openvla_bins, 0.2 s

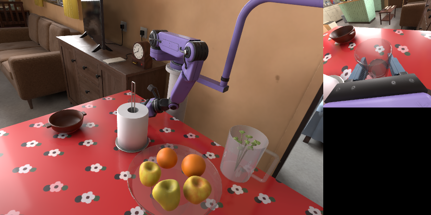R -142 15 965, -91 17 38, 27 -48 84, 60. Camera 560, 9 -86 -51

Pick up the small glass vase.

128 128 128 128 128 128 119
